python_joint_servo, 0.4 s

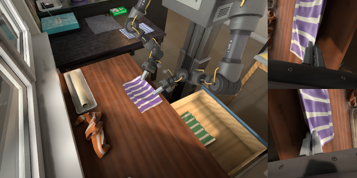R joints 39 6 -146 88 76 -65 -19, 348 -27 831, 72 28 -63, 66 -1 75, 2. L joints 25 28 -120 97 67 -46 -38, 347 127 831, 73 -24 -64, -66 1 -75, 2. Torso joints 939. Camera 783 602 1606, -32 -57 -76, -86 51 -1
right.servo_j([0.678, 0.102, -2.548, 1.532, 1.320, -1.142, -0.339])
right.gripper.move(0.002)
left.servo_j([0.444, 0.485, -2.087, 1.696, 1.169, -0.797, -0.660])
left.gripper.move(0.002)
torso.move(0.939)

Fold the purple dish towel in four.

right.servo_j([0.614, 0.121, -2.506, 1.489, 1.339, -1.067, -0.393])
right.gripper.move(0.000)
left.servo_j([0.401, 0.482, -2.079, 1.648, 1.178, -0.727, -0.661])
left.gripper.move(0.000)
torso.move(0.940)
